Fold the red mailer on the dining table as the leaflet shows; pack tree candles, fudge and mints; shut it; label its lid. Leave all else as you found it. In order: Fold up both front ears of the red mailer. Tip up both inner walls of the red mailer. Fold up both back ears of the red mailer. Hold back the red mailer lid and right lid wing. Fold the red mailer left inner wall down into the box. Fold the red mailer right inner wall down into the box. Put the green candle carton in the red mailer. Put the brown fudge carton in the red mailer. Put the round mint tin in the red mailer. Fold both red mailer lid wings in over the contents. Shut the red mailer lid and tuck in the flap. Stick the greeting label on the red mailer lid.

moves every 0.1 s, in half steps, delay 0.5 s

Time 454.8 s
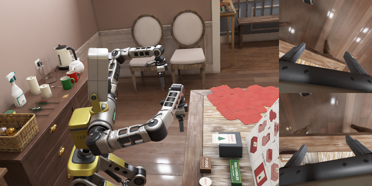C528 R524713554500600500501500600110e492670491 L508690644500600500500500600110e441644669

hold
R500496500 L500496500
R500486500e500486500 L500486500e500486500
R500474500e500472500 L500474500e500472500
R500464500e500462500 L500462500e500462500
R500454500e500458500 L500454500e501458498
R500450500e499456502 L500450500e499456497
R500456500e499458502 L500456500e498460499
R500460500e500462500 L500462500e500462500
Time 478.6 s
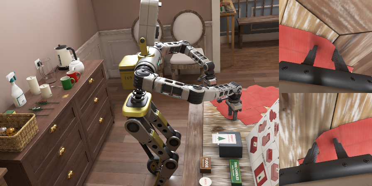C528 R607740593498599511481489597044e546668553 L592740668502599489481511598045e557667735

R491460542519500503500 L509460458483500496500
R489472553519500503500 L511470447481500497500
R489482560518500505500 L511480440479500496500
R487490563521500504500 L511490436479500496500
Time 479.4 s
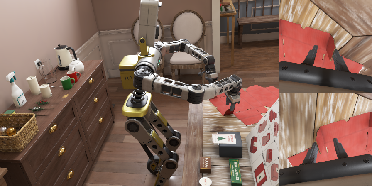C528 R605726604495595530482470594044e546666550 L595726656506595470482530593044e557665736

R498528513504500501500 L503528488494500498500
R499508502 L501508498
R501484491496500499500e503482492 L498484511504500501500
R503472481489500495491 L495470518513500499490
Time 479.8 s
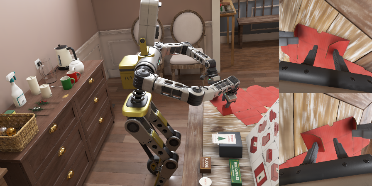C528 R602729617492589544483455588044e546671554 L597729643509589456483545588044e560669731

R505484470484506473500 L491484528524494482500
R503504463484514451500 L488504533532488462500
R499510461487516444500 L487512534535484451500
R499510466487514444500e462490434 L488512533535484451500
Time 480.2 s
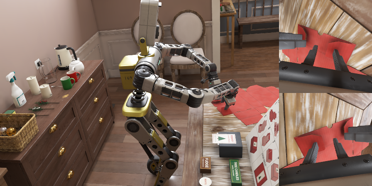C528 R601733620491588547483452586043e545675557 L598733641509588453483548586044e560672730

R498512467486514445500 L491510532534486453500
R500512467487514446500 L491510532531486453500
R500512467487514446500 L489510531531486453500
R502506475490510457466 L492506523524490463466
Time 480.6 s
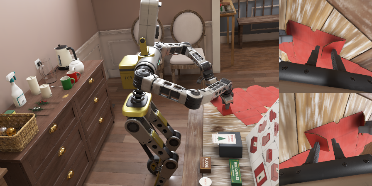C528 R602731614512592537480465592034e542670546 L596731646524592468485536592034e560669731

R503500488495504478500 L498502511512494482500
hold
hold
hold
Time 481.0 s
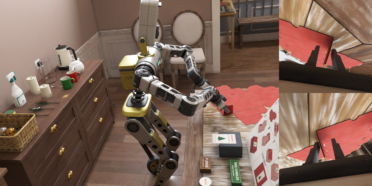C528 R602734605557579524479486597034e534672534 L592734654561579498483515597034e560675727

hold
hold
R460492510495502526500 L460492510497502527500e497480522
R416484519490504551500 L419484521492504552500e490462544
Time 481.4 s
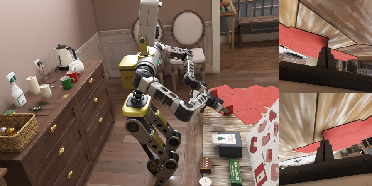C528 R602734603568570520481492598002e529678532 L592734657571570507481509598002e561680723

R396482520487506561500 L406484522490506563500
R395486515488508562500 L410488517492508564500
R394488509491510561500e523472515 L417490510493512562500
R394490502492512559500 L422492506495516559500
R401494497493514558500 L433496499497518560500
R411496494494516561500 L444498494498518561500
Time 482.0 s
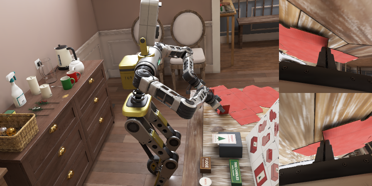C528 R593732605554582516484492598002e532673533 L583732659557582504480508598002e560676727

R420500491497516563500 L454502489502520563500
R428502486500516565500 L464504486503520564500
R430506483502516566500 L467508481504520563500
R429510480504516563500 L469512475507522562500
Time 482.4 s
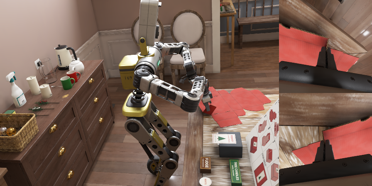C528 R570729607514599507495494600002e537668536 L565729661515599496486506599002e556670735

R427512476507518562500 L469516470509524559500
R432514477509518556500 L470516469509524552500
R457510486505512532500 L482512481506514528500e514522447
R482506495501506503528 L492508495500504500528e505500489
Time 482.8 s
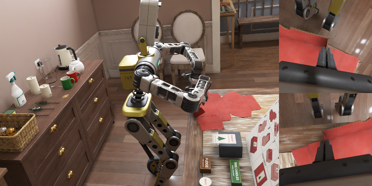C528 R553728605470595505509497600002e537670537 L555728659469595497499503600002e559670731

R484500502493504471500 L489502502492496468500
R482488502488506449529e476462456 L484490506487494446529
R492446497489506445500 L497448505487494444500
R506414487495504453524 L513414509486496455524
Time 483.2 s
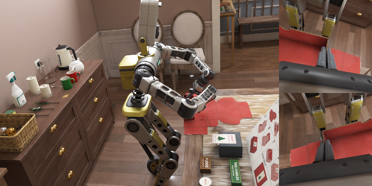C528 R538730600432572516522500597002e532677535 L548730653430571511516500599002e565678715

R506424458508500467500 L524424537478498471500
R498454427523496477500 L527454568470502487500
R489484407535494487500 L528486588465508503500
R485510399539492495500 L530512596462510514500
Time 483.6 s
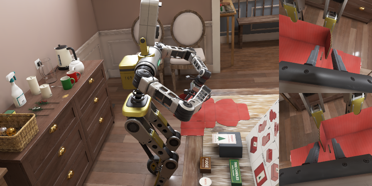C528 R534729599446583515527499596036e528674529 L545729653444583508515501599036e565675719

R483538405537490498500 L527536594464508515500
R482560419532492499500 L518558581471508512500
R481582452519494500500 L502582552483506508500
R482592483507498500500 L490594522
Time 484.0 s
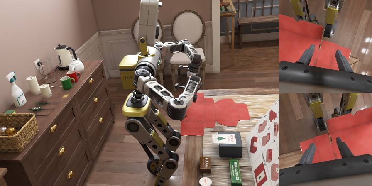C528 R534714590472594521526486596060e515663515 L549714661466594492515514598060e557664737

R488562500 L491562506500502500500
L497520501
R500502500
hold
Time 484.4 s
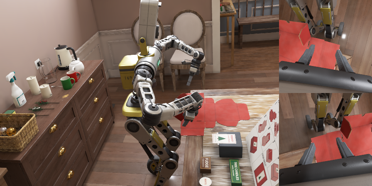C528 R530721570473585545520459589060e487660506 L555721681456585470518541589060e536659754

L499500497
R502506501500498500500 L498506492
R503516507 L494516487500498500500
R497528515 L487528484
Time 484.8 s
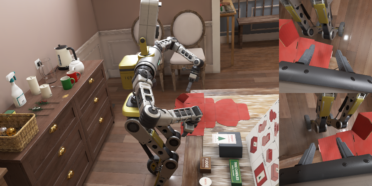C528 R528734568472583548519456588060e486663507 L553734684454583468519544588060e536663753

R490532522 L480532482
R492514519 L485514486
R498488513 L493490488
R501458513 L495458485
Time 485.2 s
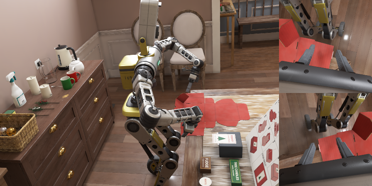C528 R528735568472583547518456588060e486663507 L553735682455583468519544588060e536663753

R503434521e503474495 L495432478
R506422535e509478497 L491422466e509478501
R509424544 L490426457
R511428553 L489428447
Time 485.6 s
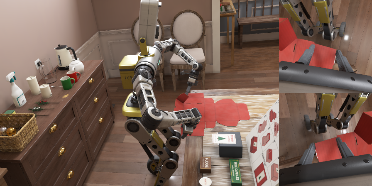C528 R527740572472584547519457588061e488666508 L550740680455583468518543588061e537666752

R514432562 L486432438
R515446568 L485446432
R514460566 L485460435
R507476548 L489476455
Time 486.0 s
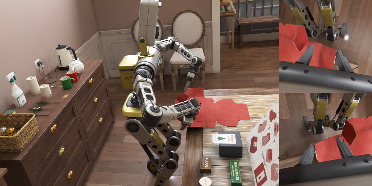C528 R528726577472584547519457588060e489662507 L549726675455584469518543588060e538662752

R501492517 L495494485
R493522464 L507522536
R487548415501500498484 L520548583497500501484
R490554391 L535554604
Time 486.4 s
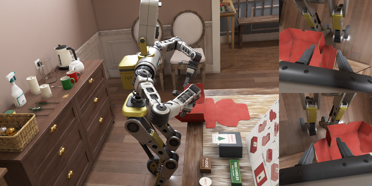C528 R530714588472584547518457588060e498662509 L546714663455584469518543588060e545663748

R505546391497500498500 L552546596502500497500
R550532420485504490500 L580532550511496483500
R595518454470508480500e548502507 L604518502520494470500
R619508475462508475500 L617510474524492460500e562512457
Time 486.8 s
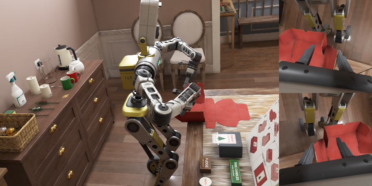C528 R531713591472584547518457588060e500663509 L546713661455583468518543588060e547663746

R624506486460510474500 L619508461525490459500
R618514499463510473500 L608514452524490460500
R604528513468508476500 L589528444520492465500
R566554546480506487500 L539554433512494479500
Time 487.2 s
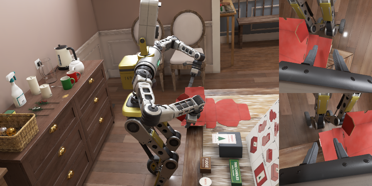C528 R537723568478588542518462591044e488660506 L560723679462588471520538590044e538661753

R527572568 L494572429504498491500
R505552551499500497500 L483552453
R500518519
hold
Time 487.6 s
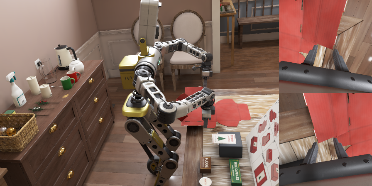C528 R563726566498599516519485597044e506663511 L585726670491599487521515596044e552664742

L498500499
R501502503 L499502497
R504512505 L498512489
R504520508 L496520481
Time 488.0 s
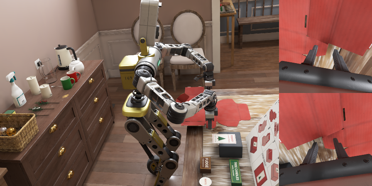C528 R569737576502599510520490597044e518670519 L586737659498599490521510597044e560672730

R503514509 L498516482500498500500
R502504511 L500504486
R504502512 L498502484
R502502511 L497502486
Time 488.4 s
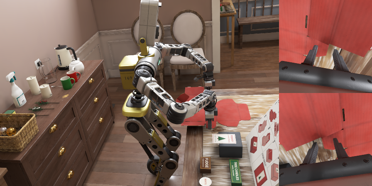C528 R569738577502599510520490597044e518671520 L586738658498599490521510597044e560672730

hold
R501500503
hold
hold
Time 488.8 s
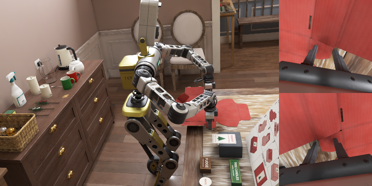C528 R570740579502599510520490597044e520672521 L585740655498600491520509598045e561674727

R501492503 L499494494
R501482503 L497484493
R501474506 L498474492e504486501
R501472510 L497470491e506486499
R503470514 L497470486e507488497
R505470515 L498472484e508488496
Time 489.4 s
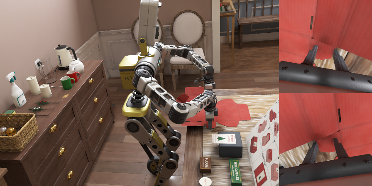C528 R570740580502600510520490597044e520673522 L585740654498600491520509598045e561674726

R504480512 L497480486
L497494493
R497514491 L501514510
R494532477 L505532525
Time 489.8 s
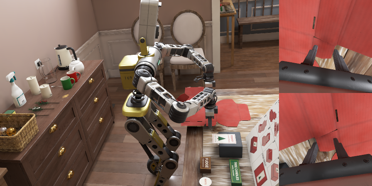C528 R570736580502600509521491597045e521671522 L585736653498600491520509598045e562672726

R495540478 L505538522
R498534489e496506499 L501534510
R499520497 L501520503
hold
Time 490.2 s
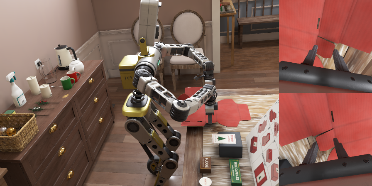C528 R570732582502600509521490597045e522670522 L585732652498600491520509598045e563671725

hold
L500500500
R502500501
R501500506 L498502489497500501500
